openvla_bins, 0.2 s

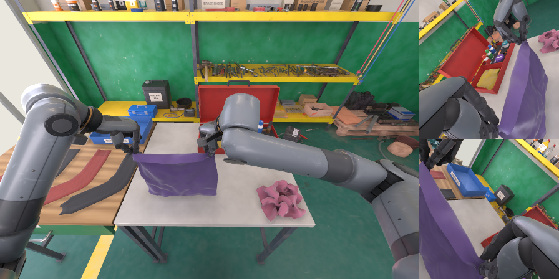R -1 36 511, 0 74 68, -46 -60 65, 0, tips 18 37 123, 24 52 125, 6 51 124, -14 43 56. L -240 30 495, -1 74 67, -68 49 -54, 0, tips 15 -35 123, 24 -48 124, 6 -45 122, -14 -43 56. Base. Head 0 42. Camera 1462, 0 -74 -67

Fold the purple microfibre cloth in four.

127 133 127 128 128 128 0 128 128 128 128 128 128 128 128 128 128 128 128 128 129 124 128 130 130 0 128 128 128 128 128 128 128 128 128 128 128 128 128 128 128 128 128
